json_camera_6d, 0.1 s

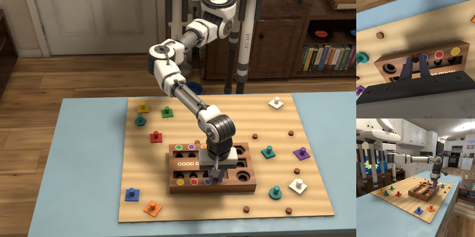R 118 188 1235, 0 72 70, -100 3 -3, 18. Base. Camera 1093, 0 -71 -71
{"arm": {"position": [0.118, 0.188, 1.235], "rotation": [0.041, 0.698, -0.715, -0.999, 0.032, -0.027], "gripper": 0.018}, "base": [0.000, 0.000, 0.000]}

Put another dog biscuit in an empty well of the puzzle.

{"arm": {"position": [0.101, 0.167, 1.259], "rotation": [0.032, 0.704, -0.709, -0.999, 0.026, -0.020], "gripper": 0.014}, "base": [0.000, 0.000, 0.000]}
